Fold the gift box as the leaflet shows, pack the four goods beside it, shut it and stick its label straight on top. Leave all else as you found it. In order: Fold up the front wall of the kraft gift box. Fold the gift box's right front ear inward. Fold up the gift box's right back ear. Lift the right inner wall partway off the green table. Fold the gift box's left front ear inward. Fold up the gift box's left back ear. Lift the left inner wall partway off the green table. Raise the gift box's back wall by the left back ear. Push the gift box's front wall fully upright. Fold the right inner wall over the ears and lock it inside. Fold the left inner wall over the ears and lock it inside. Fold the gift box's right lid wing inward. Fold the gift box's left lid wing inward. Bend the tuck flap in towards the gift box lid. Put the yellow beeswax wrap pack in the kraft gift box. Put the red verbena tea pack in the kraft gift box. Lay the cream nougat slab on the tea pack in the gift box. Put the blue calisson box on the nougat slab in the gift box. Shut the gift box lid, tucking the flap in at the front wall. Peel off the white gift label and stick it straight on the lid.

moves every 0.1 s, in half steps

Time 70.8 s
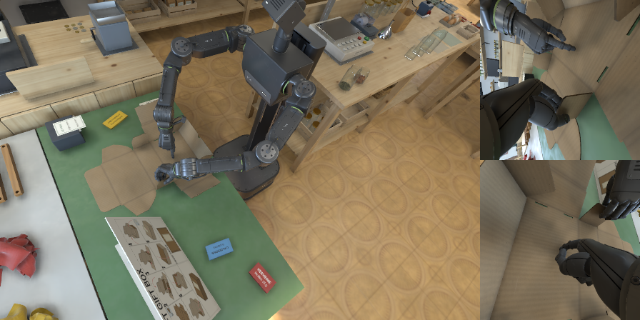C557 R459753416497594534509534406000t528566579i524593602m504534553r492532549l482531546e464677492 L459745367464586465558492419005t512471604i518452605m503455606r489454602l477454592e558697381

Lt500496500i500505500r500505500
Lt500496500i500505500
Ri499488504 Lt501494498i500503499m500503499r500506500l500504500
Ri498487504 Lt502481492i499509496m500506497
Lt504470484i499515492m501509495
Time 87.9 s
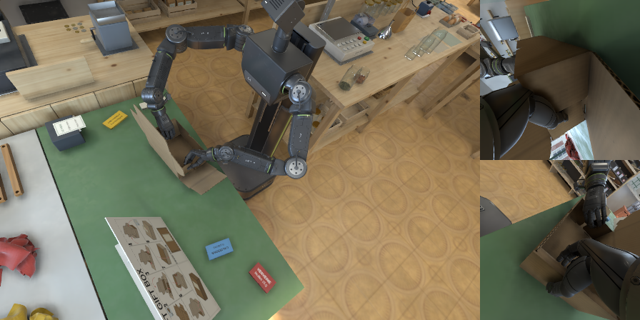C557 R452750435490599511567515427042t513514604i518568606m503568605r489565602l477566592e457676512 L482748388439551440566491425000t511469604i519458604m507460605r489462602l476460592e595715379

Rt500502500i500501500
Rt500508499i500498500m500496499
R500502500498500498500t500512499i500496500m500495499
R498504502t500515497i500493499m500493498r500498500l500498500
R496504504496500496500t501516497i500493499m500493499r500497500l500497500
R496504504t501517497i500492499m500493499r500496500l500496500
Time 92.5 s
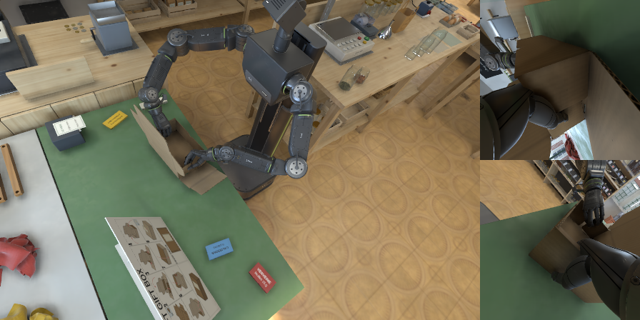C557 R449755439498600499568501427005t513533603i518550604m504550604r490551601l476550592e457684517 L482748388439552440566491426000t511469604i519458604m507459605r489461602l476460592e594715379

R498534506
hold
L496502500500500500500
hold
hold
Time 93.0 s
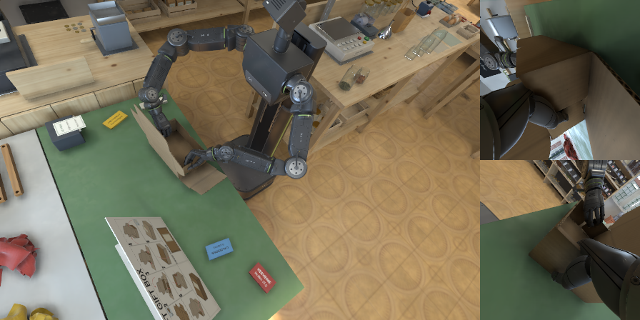C557 R449755439498600499568501427005t513533603i518550604m504550604r490551601l476550592e457684517 L482748388440553440566491426000t511469604i519458604m507459605r489461602l476460592e594715379

hold
L498502498500500500500t504475489i498511495m498507497r501503498
Lt501492498i499503499m499502499r500501500
Lt500501500i500499500m500499500r500499500l500499500
L496504500t500501500r500498500l500498500
Lt500501500i499498500m501498500r500498500l500497500
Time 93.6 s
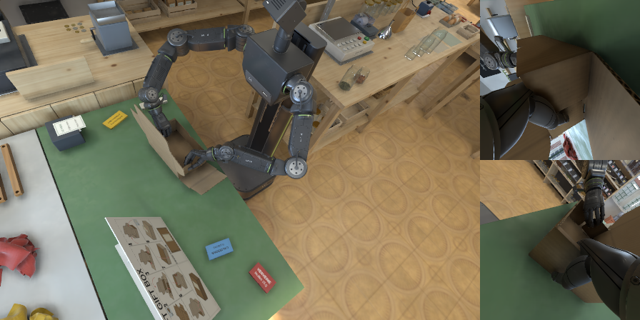C557 R449755439498600499568501427005t513533603i518550604m504550604r490551601l476550592e457684517 L482748388440553440567491426001t511471605i520457605m507458605r489460602l477459592e594714379

Lt500501500i500497500m501497500r500497500l500497500
Lt500505499i500493500m501493499r500493500l500492500
Lt501511499i501489500m499484502r500485501l500485500
Lt502518499i499484501m499482501r500479500l500480500
Lt502523499i499480501m497481501r500479500l500482501
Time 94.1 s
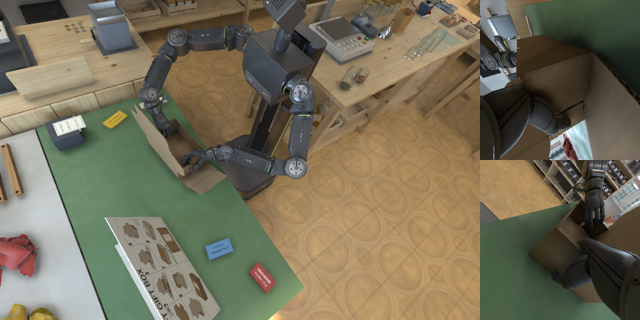C557 R449755439498600499568501427005t513533603i518550604m504550604r490551601l476550592e457684517 L482748388440553440566491426023t512481604i520446605m507444606r489446603l476445592e594715379

Lt501524498i498479500m498485499r501480499l500482500
Lt500517500i499480500m497484500r501485500l500481497
Lt500512500i499481499m498481499r501483500l501484495
Lt500512499i500482498m499479499r500482499l501485493
Lt500514495i500483494m500479495r500484497l501487493
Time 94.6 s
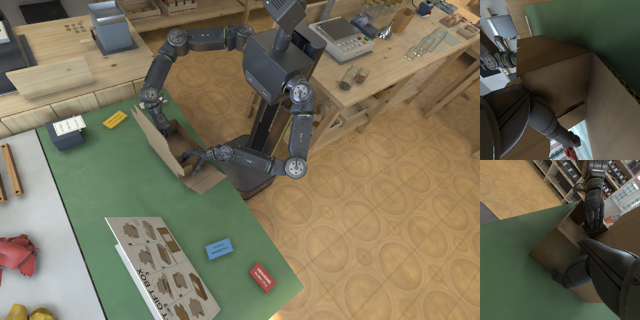C557 R449755439498600499568501427005t513533603i518550604m504550604r490551601l476550592e457684517 L482748388440553440566491426079t513508604i518415605m504417606r490418603l477418589e594715379

Lt501517492i500483491m500483493r500480492l500485490
Lt498516489i500485490m500482489r500479488l498483485
Lt499513490i500485489m500484489r500484490
Lm500489492
Lt501504496r500495496
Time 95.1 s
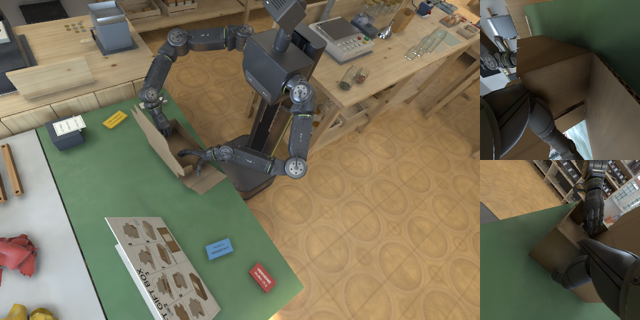C557 R449755439498600499568501427005t513533603i518550604m504550604r490551601l476550592e457684517 L482748388440553440566491426081t512528592i518394593m504392594r489393591l476399575e594715379

hold
Ll499497497
Lt500501499r500499499
Ll499497496
hold
hold
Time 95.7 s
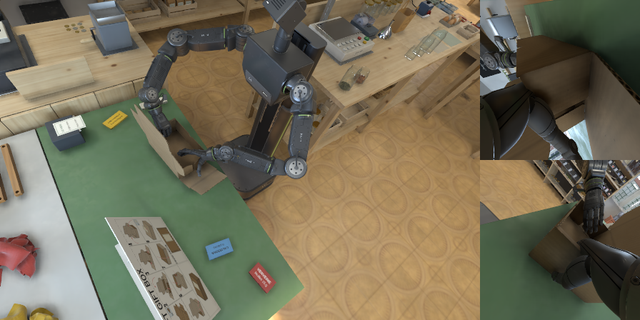C557 R449755439498600499568501427005t513533603i518550604m504550604r490551601l476550592e457684517 L482748388440553440566491426081t513531589i518390590m504390591r489389588l475396572e594715379

L504486504
L510468508
L516444512
L522430510502500498500
L538428491508496496500
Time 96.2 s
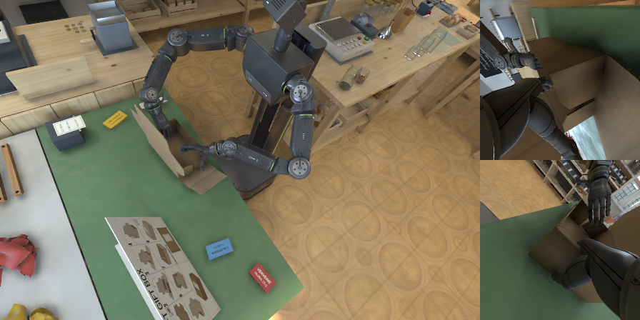C557 R449755439498600499568501427005t513533603i518550604m504550604r490551601l476550592e457684517 L486739390440553440566491426081t513531589i518390590m504390591r489389588l475397572e596712377

L555438465514494492500
L573458436520490488500
L586476416524486483500
L594488406530484481500
L600494406534480479500
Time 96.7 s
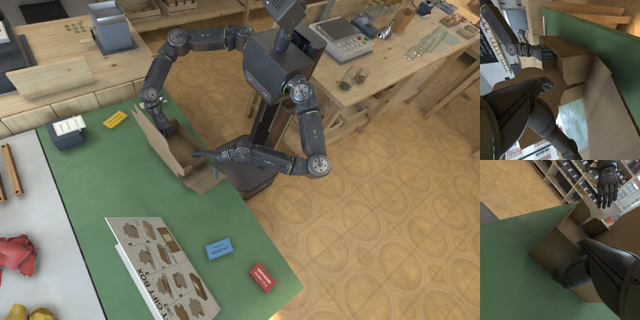C557 R449755439498600499568501427005t513533603i518550604m504550604r490551601l476550592e457684517 L502733377450566444571495430081t513531589i518390590m504389591r489389588l475396572e609698372

L600496412536478477500
L598498420538478477500
L596498428537478475500
L595498432539478475500
L593498438539478475500
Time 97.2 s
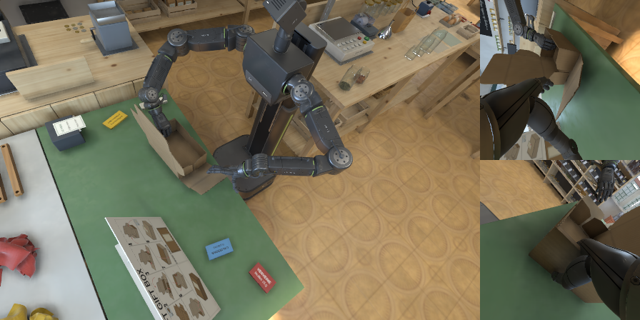C557 R449755439498600499568501427005t513533603i518550604m504550604r490551601l476550592e457684517 L522733362469585458580499441081t513531589i518390590m504389591r489389588l475396571e624685373

L591498440539478475500
L587500444539478475500
L583504448539478475500
L573516460539478475500
L561528475537478475500
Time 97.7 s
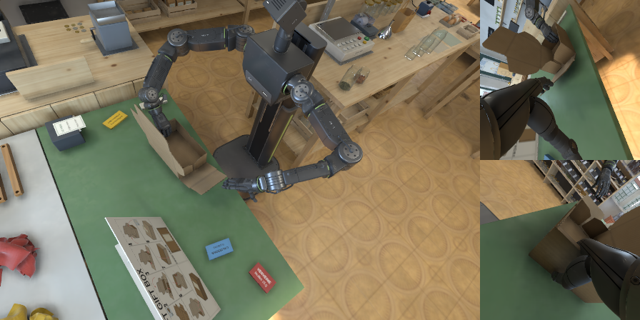C557 R449755439498600499568501427005t513533603i518550604m504550604r490551601l476550592e457684517 L540734352489597479588500453081t513531589i518390590m504389591r489389588l474396571e631679375

L534550503536480477500
L509568528532482479500
L489572542526486483500
L481566542520488486500
L483544530
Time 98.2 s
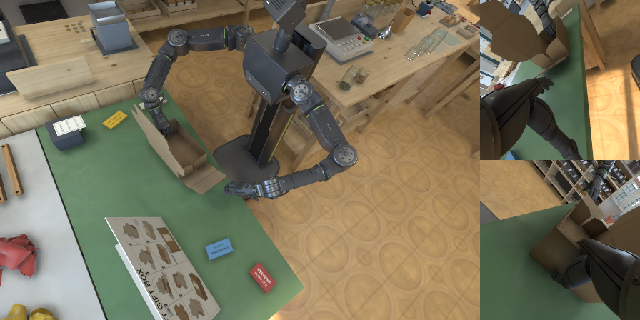C557 R449755439498600499568501427005t513533603i518550604m504550604r490551601l476550592e457684517 L542746358502600497593497463081t513531589i518390590m504389591r489389588l474396571e629683374

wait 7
L494500500
hold
hold
L494502500
hold
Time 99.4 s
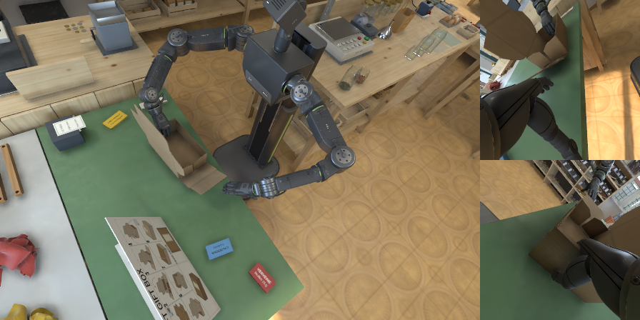C557 R449755439498600499568501427005t513533603i518550604m504550604r490551601l476550592e457684517 L542748360503600499593497463081t513531589i518390590m504389591r489389588l474396571e627684374

hold
L482514514
L469526531
L453530547
L445524553500502500500
L443508553500504502500
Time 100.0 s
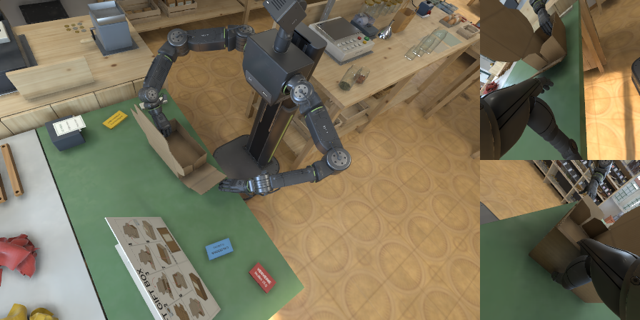C557 R449755439498600499568501427005t513533603i518550604m504550604r490551601l476550592e457684517 L536752365503600499593496463081t513531589i518390590m504389591r489389588l474396571e624688373

L445490547502508504500e466514491
L447476539502512504500
L449464531502516506500
L451460525504520506500
L450458521504522508500
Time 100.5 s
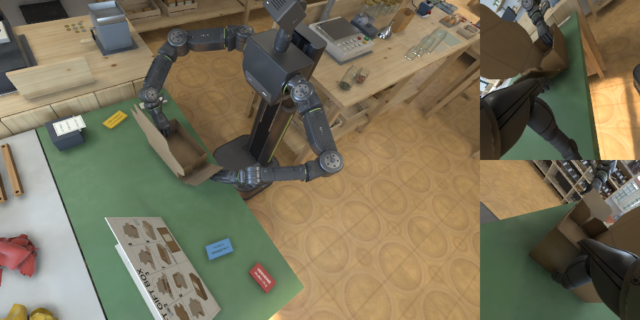C557 R449755439498600499568501427005t513533603i518550604m504550604r490551601l476550592e457685517 L527747373500600500590500456081t513531589i518390590m504390591r489389588l474396571e617690371

L448458519504524508500
L446462519504526508500
L448466519506524508500m499500499
L454474517506522506500
L466482513m499499499
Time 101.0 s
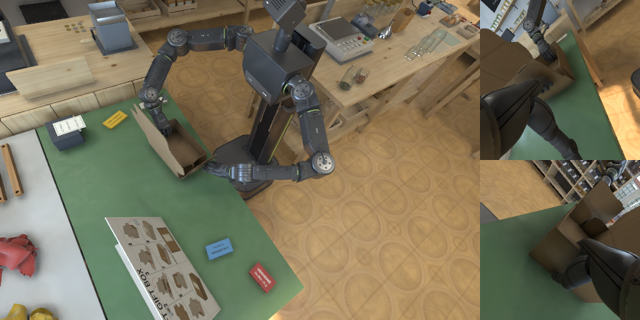C557 R449755439498600499568500427005t513533603i518550604m504550604r490551601l476550592e457685517 L517740377495600503581506442081t513531589i518390590m503391591r489389588l474396571e609693370

L478490508502508502500m500498499
hold
Lm500498499
Lm500498499
hold
L494500502500502500500t500497503i500503503m500501502r500503502l501503504
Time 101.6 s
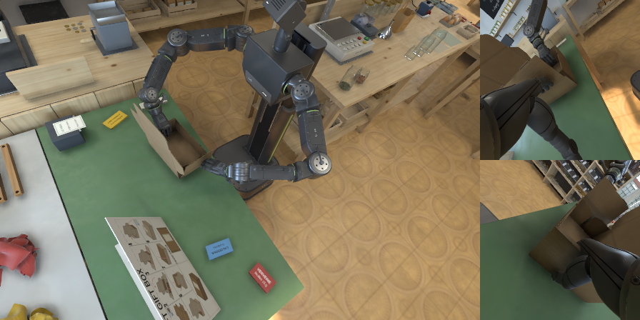C557 R449755439498600499568500427005t513533603i518550604m504550604r490551601l476550592e457685517 L515739378494600505579507439081t513531589i518390590m503390591r489389588l474396571e607693370

L478492510502506502500t500492507i500508507m500508507r500508507l502508508
L460482521502510504500t500489509i500512509m500512509r500512509l502511510
L445476531504512506500t500490507i500514509m501513509r500512509l501511509
L437476535506514506500t500493504i500515508m500513507r500513508l500510508
L435480539506514506500t500496502i500513506m500512505r500512506l500510507
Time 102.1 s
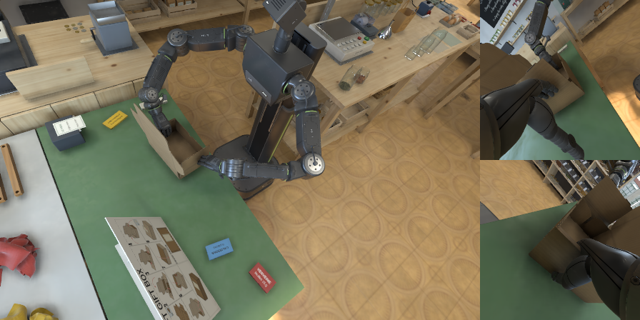C557 R449755439498600499568501427005t513533603i518550604m504550604r490551601l476550592e457685517 L509735381492599507575511435081t513520598i518406601m504405602r489403599l476409583e600695370

L435484539506514508500t500496502i500511504m500511503r500513504l500509506
L437490541508514508500t500495503i500509502m500510501r500512501l501508504
L437496541508514508500t500493504i500508501m500511500r500512500l500505503e442512507
L439504541508512508500t500493503i500511500m500512500r500512500l500507503
L441512541510508510500t500489503i499510500m500510500r500513500l500508503
